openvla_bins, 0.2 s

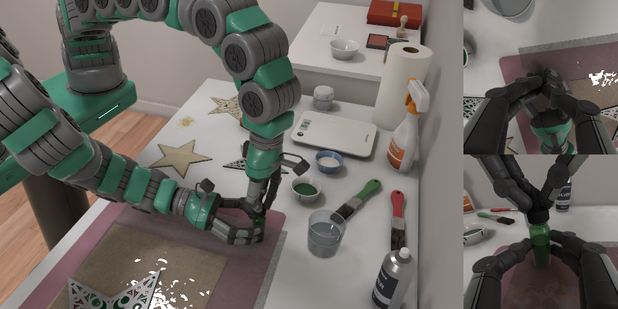R 51 147 858, 95 29 -9, -25 59 -77, 20, tips 0 -19 145, 12 18 147, -12 19 146. L 57 96 817, -2 81 59, -50 50 -70, 1, tips 0 9 144, 12 -6 145, -12 -11 147. Camera 678, 0 -80 -61

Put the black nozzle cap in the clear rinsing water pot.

128 128 128 128 128 128 10 128 128 128 128 128 128 128 128 128 129 127 127 128 128 128 0 128 127 128 128 129 128 128 128 128
